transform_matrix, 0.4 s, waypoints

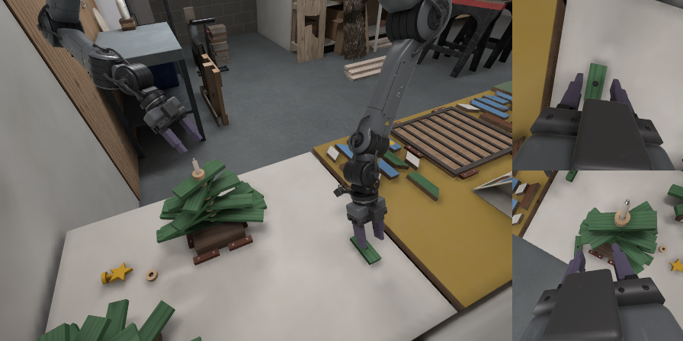R 183 -27 303, 15 62 -77, 97 -23 0, 52. L 202 509 66, 37 33 -87, 67 -74 0, 52. Base. Camera 610 333 696, -66 -26 -70, -31 95 -6
right matrix: 0.182 0.972 0.145 0.183 0.749 -0.233 0.620 -0.027 0.637 -0.004 -0.771 0.303; gripper: 0.052
left matrix: 0.644 0.669 0.371 0.202 0.580 -0.743 0.333 0.509 0.499 0.001 -0.867 0.066; gripper: 0.052
base: 0.000 0.000 0.000

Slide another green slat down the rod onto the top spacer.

right matrix: 0.350 0.913 0.210 0.100 0.785 -0.408 0.466 0.013 0.511 0.002 -0.859 0.202
left matrix: 0.644 0.669 0.371 0.201 0.580 -0.743 0.334 0.509 0.499 0.000 -0.866 0.066
